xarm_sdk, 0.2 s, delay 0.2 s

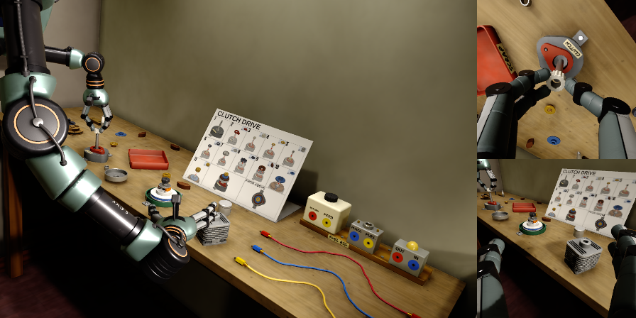R 406 -322 138, 49 87 -7, 87 -48 14, 126, tips 0 -75 146, 12 74 147, -12 74 147. L 333 365 120, 11 -2 -99, -87 48 -10, 16, tips 0 18 146, 12 -15 147, -12 -14 147. Base. Camera 41 -1130 599, 49 81 -33, 87 -46 17
right.set_servo_cartesian([406.3, -321.9, 137.5, 116.4, -80.8, 124.4])
right.set_gripper_position(850)
right.move_thumb(0.0, -74.9, 145.6)
right.move_index(11.5, 73.6, 146.7)
right.move_middle(-11.5, 73.6, 146.7)
left.set_servo_cartesian([333.4, 364.9, 120.0, -174.2, 2.1, -118.4])
left.set_gripper_position(108)
left.move_thumb(0.0, 18.1, 145.6)
left.move_index(11.5, -15.5, 147.2)
left.move_middle(-11.5, -14.5, 146.6)
base.move(0.0, 0.0, 0.0)

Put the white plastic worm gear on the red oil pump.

right.set_servo_cartesian([406.2, -321.8, 137.6, 116.8, -80.9, 124.0])
left.set_servo_cartesian([333.3, 364.9, 95.6, -174.2, 2.1, -118.4])
left.set_gripper_position(7)
left.move_thumb(0.0, 11.1, 143.2)
left.move_index(11.5, -7.5, 144.2)
left.move_middle(-11.5, -10.0, 145.4)
